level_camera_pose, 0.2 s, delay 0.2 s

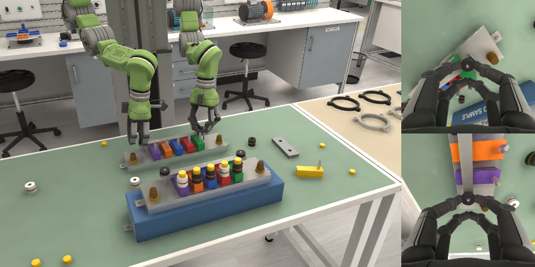R -207 600 944, -14 99 -5, 34 0 -94, 17, tips 19 -16 145, 18 17 145, -18 5 145, -18 -3 145. L 7 599 1012, -6 99 -14, 93 0 -36, 17, tips 19 15 145, 18 -18 146, -18 -5 145, -18 4 145. Base. Camera 680, 0 52 85, 100 0 0
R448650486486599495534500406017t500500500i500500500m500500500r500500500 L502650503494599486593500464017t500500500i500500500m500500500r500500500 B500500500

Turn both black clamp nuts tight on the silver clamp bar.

R449650486486599495532500405002t501542469i497445453m500450447r500550445 L501650503493599487587500451003t499460470i500555450m500552444r500450444
